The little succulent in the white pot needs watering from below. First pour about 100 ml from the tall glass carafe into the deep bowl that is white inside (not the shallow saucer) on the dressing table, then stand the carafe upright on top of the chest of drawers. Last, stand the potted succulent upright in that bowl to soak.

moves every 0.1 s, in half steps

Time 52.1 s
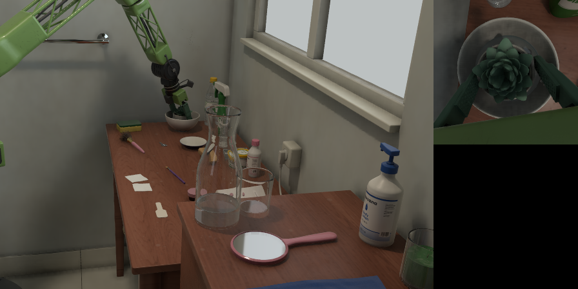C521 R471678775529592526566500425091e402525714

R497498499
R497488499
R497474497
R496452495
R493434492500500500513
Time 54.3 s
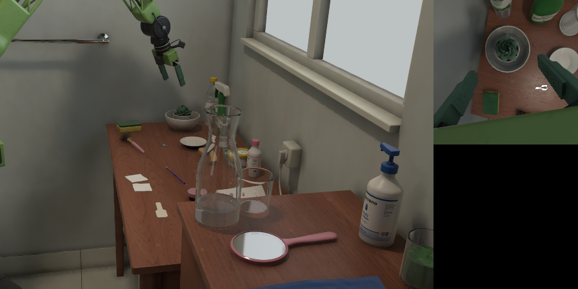C521 R461635767529592526566500425104e382495696

done
